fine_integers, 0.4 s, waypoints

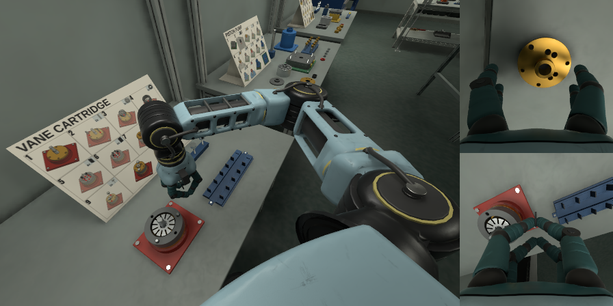R 384 -86 143, 0 -1 -100, 4 -100 1, 0, tips 18 -8 131, 19 6 131, -19 7 131, -19 -5 130. L 305 535 47, 0 0 -100, 70 -72 0, 112, tips 18 66 131, 19 -66 132, -19 -66 132, -19 66 131. Base. Camera 116 -44 572, 53 -38 -76, -58 -81 0
38416,-8619,14261,31336,573,76,0,1844,-780,13074,1857,628,13132,-1857,655,13060,-1857,-485,13039,30502,53460,4735,29089,11814,61,11170,1845,6562,13136,1857,-6649,13172,-1857,-6608,13155,-1857,6643,13126,0,0,0

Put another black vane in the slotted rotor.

35676,216,13362,31346,-1500,65,0,1845,48,12731,1857,-771,12475,-1857,-445,12541,-1857,690,12462,30498,53482,4722,29083,11813,68,11170,1852,6568,13132,1857,-6700,13150,-1857,-6604,13158,-1857,6635,13132,-2,-1,-1
